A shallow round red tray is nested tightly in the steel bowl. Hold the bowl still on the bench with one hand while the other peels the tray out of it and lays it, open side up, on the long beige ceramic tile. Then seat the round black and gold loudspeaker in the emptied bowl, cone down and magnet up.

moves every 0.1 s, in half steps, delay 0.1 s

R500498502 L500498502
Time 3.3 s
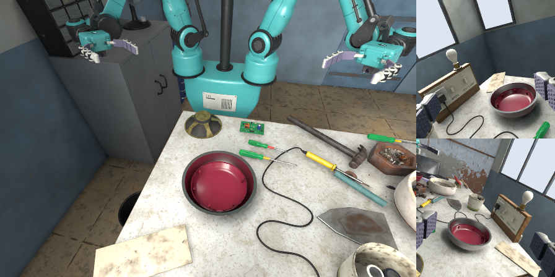C546 R430564401575507435436486425116e450496480 L588564370415507447448510585116e581498454

R500502502 L500502502
R500516502e498518498 L500516502e502518498
R500536502e497536497 L500534502e503536497
R500552502e495552497 L500552502e505552497
R500560502e493556496 L500560502e505558495
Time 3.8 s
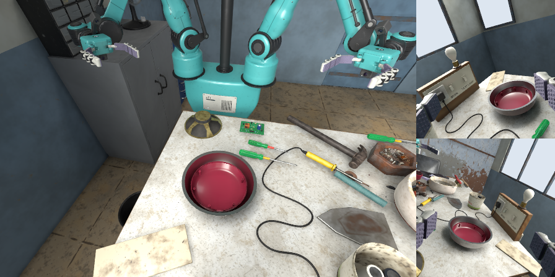C546 R430568401575507435436487425116e450499480 L588568370415507447448510585116e581500454

R502556502e495556497 L502556502e505556495
R502548502e502552500 L502546502e498552502
R502530502e511544507 L502530502e490544506
hold
hold
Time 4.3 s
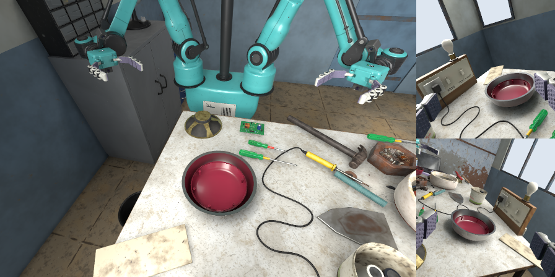C546 R430579401575507435436487425116e449510480 L588579370415507447448510585116e582511454

hold
L500498502
hold
hold
R513504489503500505474 L487506501495504493460
R530512474508500508500 L474514498489506483460
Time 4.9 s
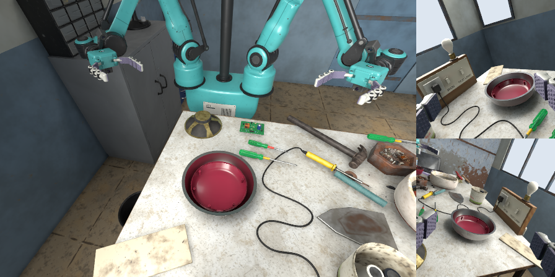C546 R431579401575508435436487425116e451511480 L588579370415508447448511585115e581513454

R548520458513500513500 L458524495486510472460
R558524450517500516500 L451530491481512465460
R564526445518502518500 L446534492480514463464
R568526443518502518500 L444534492480514463500
R568526441518502518500 L444534492480514463500
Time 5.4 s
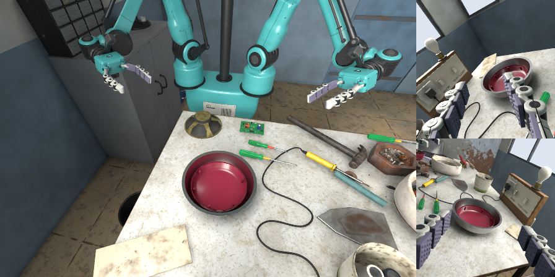C546 R441584391574522436437488423090e457510481 L579585369414519452459531586040e577512455

R568528441520502519500 L444534492480514461500
R566528441520502519500 L444534492478514460500
R566528441520502519500 L444534492478514460500
R566526441518502518500 L444534492478514460500
R566526441518502518500 L444534492480514463500
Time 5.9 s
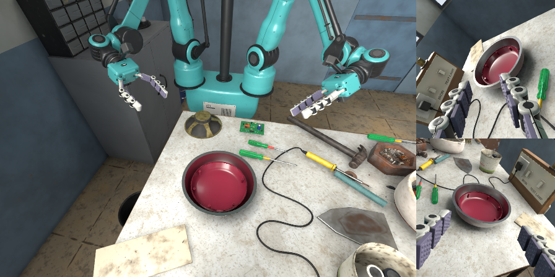C546 R456591378569541441438492422090e464509483 L567593366417536457480553583040e571510458

R566526441518502518500 L444534492480512463500
R566526441518502518500 L444534492480512463500
R566526441518500518500 L446534492478514460500
R566526441518500518500 L446534492478514460500
R566526441518502518500 L446534492478514460500
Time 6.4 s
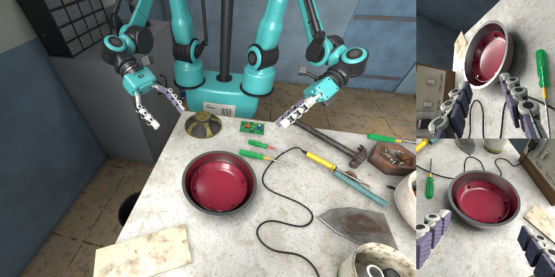C546 R470597365563558447439494421090e466509481 L555601364426552458506567574040e565509462

R566526441518502518500 L444534492480514463500
R566526441518502518500 L444532492480514463500
R566526441518500518500 L445532490480514463500
R566526441518500518500 L445534490480512463500
R566524443518500518500 L447534490480512463500
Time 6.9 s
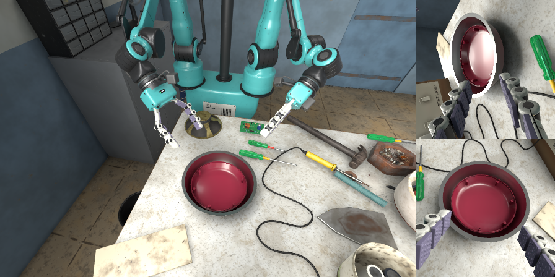C546 R484603352553572457439498421090e468510472 L543609361438565456533572561040e561508467

R559522448517502516500 L453528491481512467500
R548518458513502513500 L461522493484510472500
R530510474 L474512498490506481500
R515502489503500505500
hold
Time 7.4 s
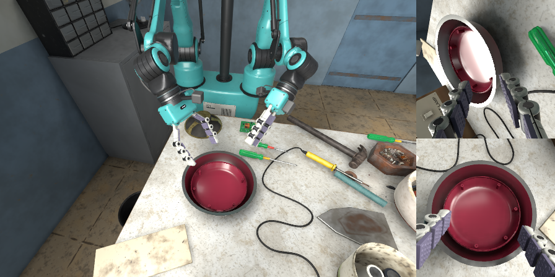C546 R495608342545582465439500421090e470514461 L534615359449572452552570550040e559508469

hold
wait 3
R499496504
R499494504 L499496504
hold
hold
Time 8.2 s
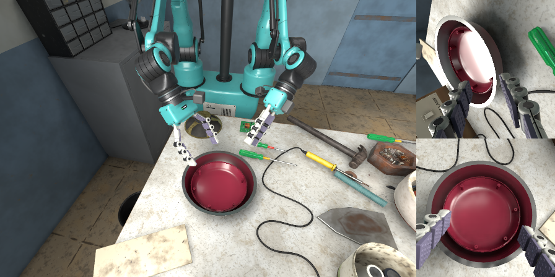C546 R495608342545582465439499421090e471514461 L534615360449572452552569550040e559508470

L500496502
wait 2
R497508505503500503460 L495510497
R494520507506500510460 L488526489
R492536508511500515460 L480544481
R490544508514500520500 L477554476
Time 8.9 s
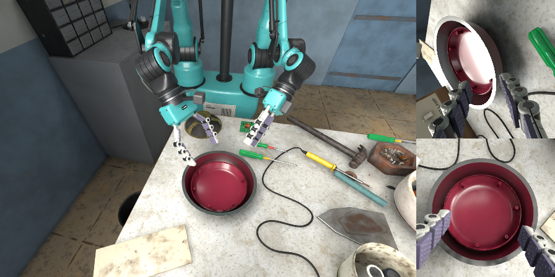C546 R494609342544583466439500421090e471514460 L533617359449572452552569550040e559508467

R490550510516500520460 L475552476
R490550510516500520463 L474544478
R490544510514500520500 L477532483
R492536508513500517500 L483522486
R494522507 L490512492
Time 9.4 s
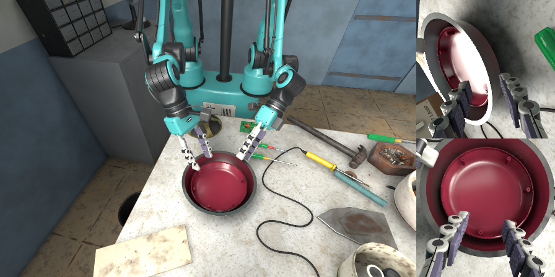C546 R493620344531592475439500421039e472516454 L528628354449572452552570550040e559511451

hold
hold
hold
hold
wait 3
R500508502 L500496502498500500460
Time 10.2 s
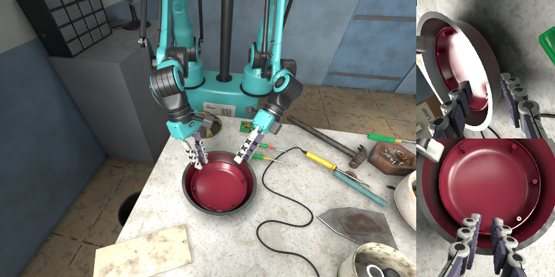C546 R492623344527594479439500421016e473517452 L527629353449572452552569550040e559511448

R500522500
R502538500
R502548498 L500498502
R502554498
R500552500500498500500
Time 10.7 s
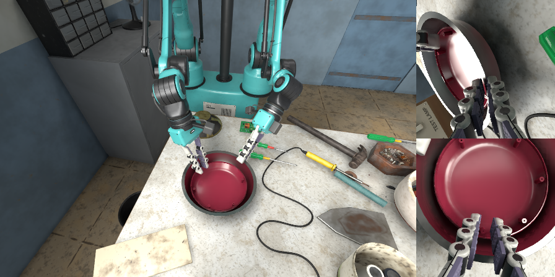C546 R492630344527594478439500421016e473519449 L527629353450572452552570549005e559511448

R497538503
R494522507
R494508507
hold
hold
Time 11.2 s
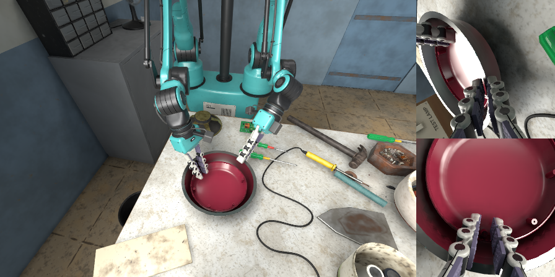C546 R492637344527594479439500420016e473522445 L527630353449571452552570549005e559511448

hold
R498496502500500500484
hold
hold
hold
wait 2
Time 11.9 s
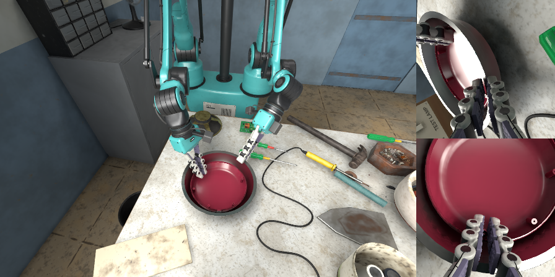C546 R491637344527594479439500420007e473522444 L527630353449571452552570549005e559511448

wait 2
R502484500505500507500
R504468499510500512500
R503440497511500515500
R499416496
R486396491500502500500
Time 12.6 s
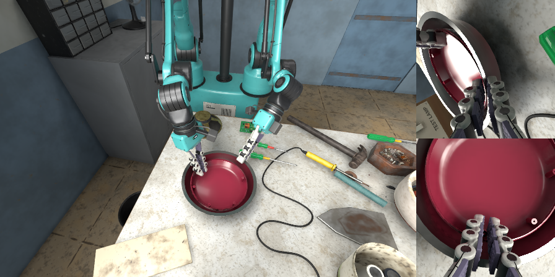C546 R492631344521596484440500420006e474521445 L527630353449571452552570549005e559511448

R471394483495506495500
R449420460493518492500
R428452435493532494500
R413482413493542494500
R405496403495546497500
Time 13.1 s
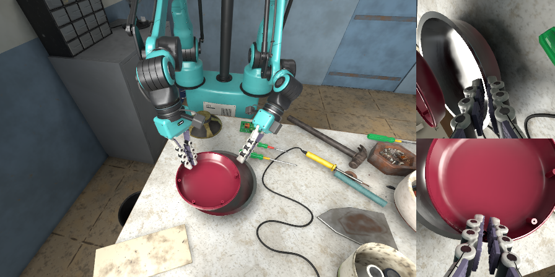C546 R483615336521596479431500428006e472519450 L527629353449571451552570549005e559511448

R403502401495546497500
R403504401494546499500
R405512403494544499500
R408524408494540499500
R418542418496528499500
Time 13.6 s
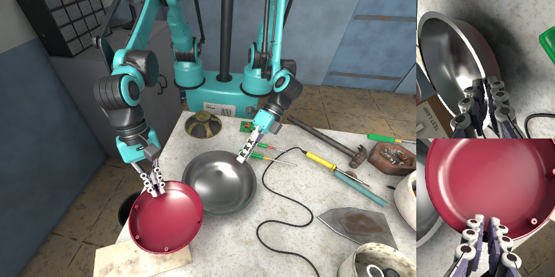C546 R463616315515595471411500455006e466527437 L527629353449571452552570549005e559511448

R429558431
R444562447
R456556459
R473534475
hold
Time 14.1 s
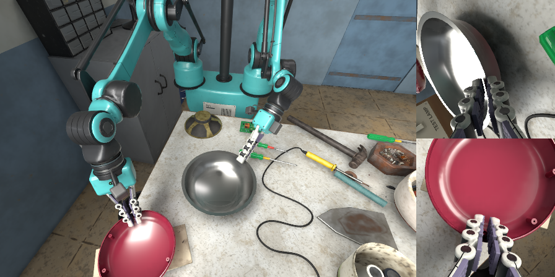C546 R449628302512594469407500463006e460541424 L527629353449571452552570549005e559511448

R496500499498500500500
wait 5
R502496502
hold
hold
R502506502
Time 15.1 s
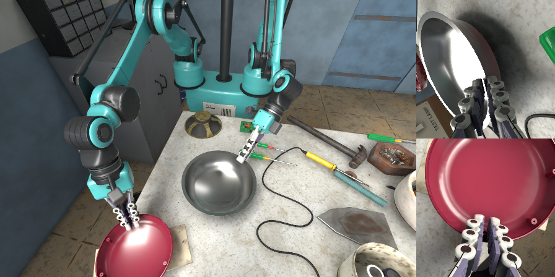C546 R449629301513594468407500463006e459543423 L527629353449571451552570549005e559511448

R502516502
R502526502
R500528500
R500522502
R500514502
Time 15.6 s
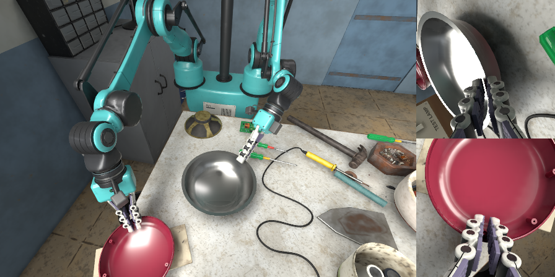C546 R449634301513594468407500463006e459544422 L527629353449571451552570549005e559511448

R500506502
hold
hold
hold
R500498502500500500511 L500498502502500498540
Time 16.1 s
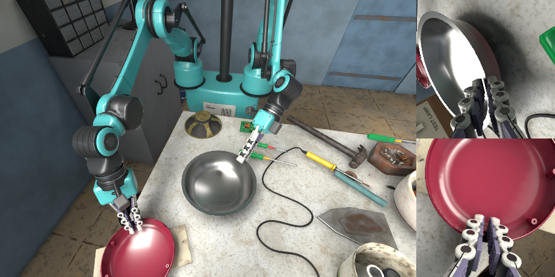C546 R449636301512594468407500463006e459545421 L527629353449571451552570549005e559511448

L500498502502500498540
L500496502502500498540
L500496502500500500540
L500496502500500500528
hold
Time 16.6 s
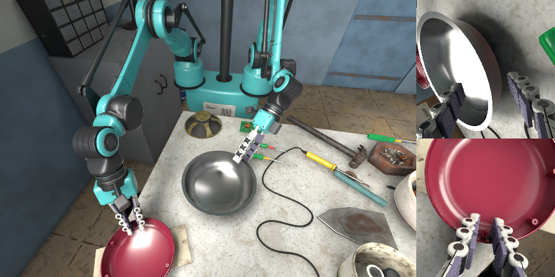C546 R449636301512594468407500463018e459545421 L527629353449572452552570550071e559511448

hold
hold
R499488504 L505488507
R498474508 L513470515
R497456514 L521450527
R494442517 L524436540502500500500
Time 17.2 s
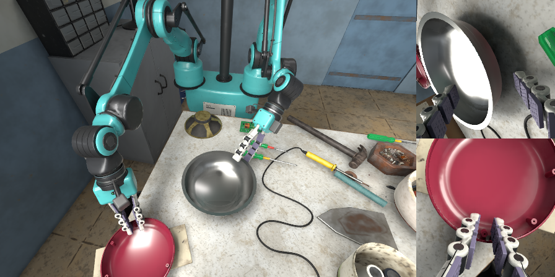C546 R449635301512594468407500463018e459544422 L527628353449572452552569550075e559511450

R493434521498500500500 L515436551512498503500
R490432525495500497500 L500448555525496508500
R489432530487500495500 L483460558535494510500
R486436536479500491500 L472472561541492511500
R487438542474500490500 L465478564543492512500
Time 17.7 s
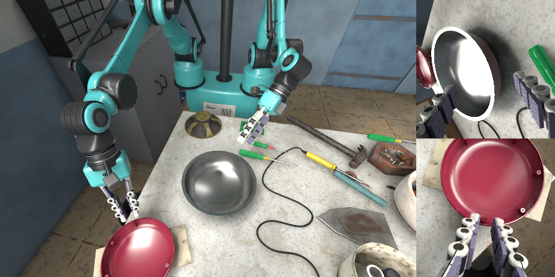C546 R447622305514593466407500463018e459536428 L529617363448576460549565559075e559508469

R484440546472500488500 L463484565543494512500
R486440546470500487500 L461490565543494512500
R484442546470500487500 L461494565543494512500
R487444542472500490500 L460498567544494512500
R485450538475500490500 L462500567544494512500
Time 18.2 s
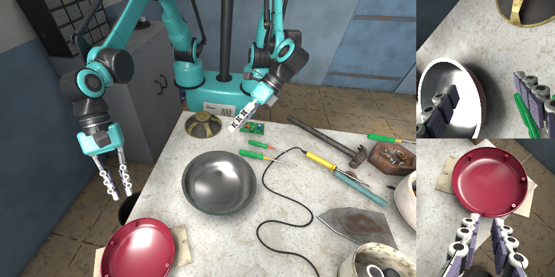C546 R444610314521582447407500463018e458523444 L522614377444581482541546579075e559508475

R492462529481500494500 L462502567544494512500
L463500565543494512500
L463500565543494512500
L462500567544494512500
L465500564543494512500
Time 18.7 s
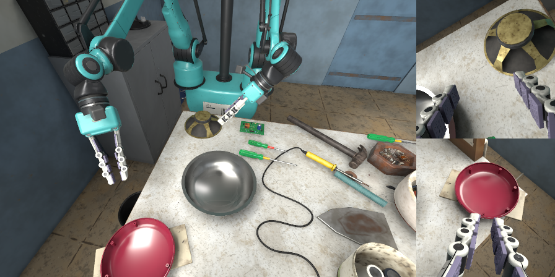C546 R442603319524574437407499463018e458518452 L514615391437578504533522592075e559508472

R500496502 L469498555537496510500
L479498540527498506500
L488498524
L495498511506500501500
hold
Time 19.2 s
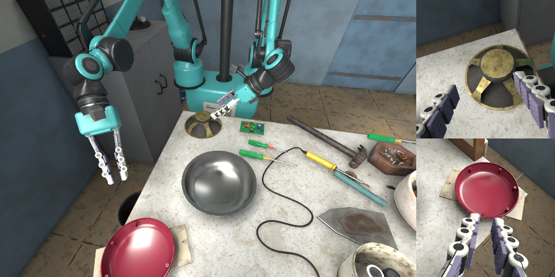C546 R442603319524574438407499463018e458518453 L508615401433571521530500595075e558508467

hold
hold
L483504513500500500523
L463512527
L443522543
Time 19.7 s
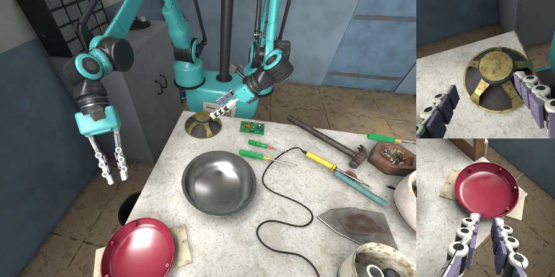C546 R442603319524574438407499463018e458518453 L506616402433571521530500596081e558508467

L434530549
L441540544
L452546532
L467548519
L479546512
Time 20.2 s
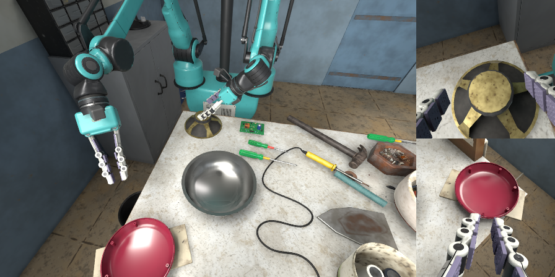C546 R442603319524574438407499463018e458518453 L494624411433571521530500596098e556508463

L486540507
L490532506
L495520505
hold
hold
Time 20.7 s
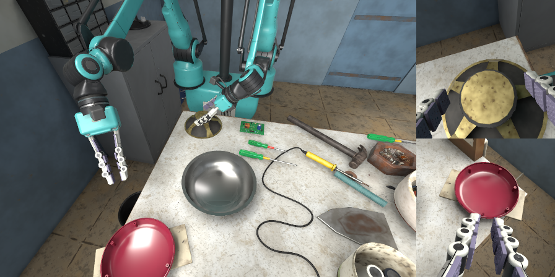C546 R442603319524574438407499463018e458518453 L491632412432571521530500596098e552511452

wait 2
L500496500
L500496500500500500460
L500496500500500500460
L502498502500500500460
L502498502500500500460
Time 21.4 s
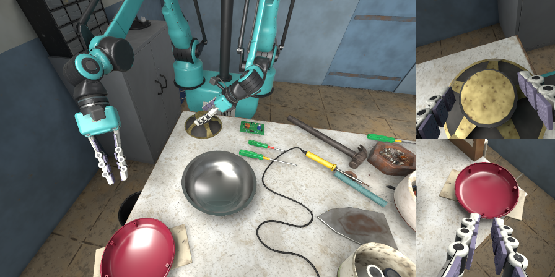C546 R442603319524574438407499463018e458518453 L491632412433571521530500596074e552511452

L502498502500500500490
L502498502500500500490
L502498502500500500490
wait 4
L502486502
L502470502
L500436500
L500406498
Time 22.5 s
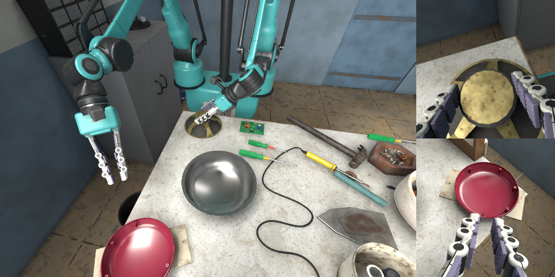C546 R442603319524574438407499463018e458518453 L491631412433571521530500596070e553510454

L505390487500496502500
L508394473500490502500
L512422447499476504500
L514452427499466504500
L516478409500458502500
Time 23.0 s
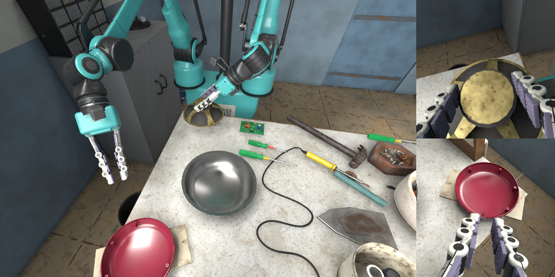C546 R442603320524574438407499463018e458518453 L492612407432571518525500597070e560508476

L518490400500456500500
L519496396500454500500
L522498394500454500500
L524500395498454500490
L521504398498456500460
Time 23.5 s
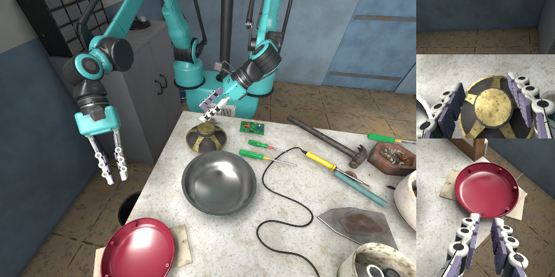C546 R442603319524574438407499463018e458518452 L496609386429570496493499600060e559508472

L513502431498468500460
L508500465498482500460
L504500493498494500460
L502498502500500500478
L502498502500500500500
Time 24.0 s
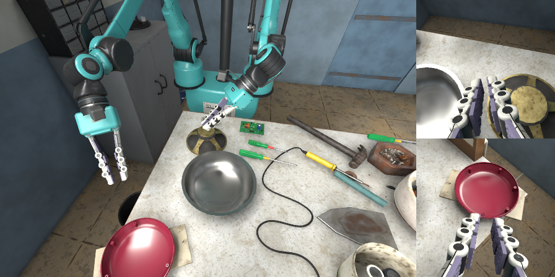C546 R442603319524574438407499463018e458518453 L498610373432570481473500596003e558508468

hold
L501500506500500500540
L500506516500504500540
L500516529500506500540
L501524541500510500540
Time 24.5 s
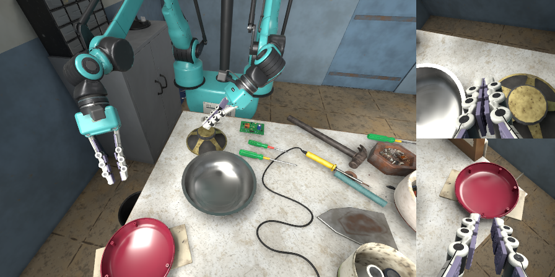C546 R442603319524574438407499463018e458518453 L498610374432570482474500596004e558508468

L502530548500512500540
L503532552500512500540
L501532549500512500540
L500534547500512500518
L495538540500510500500
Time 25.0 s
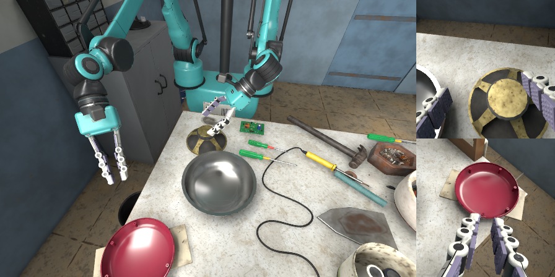C546 R442603319524574438407499463018e458518453 L498618384430570487482500598097e558508466

L494542527
L490544516500504498500
L488544508
L487542503
L489536502
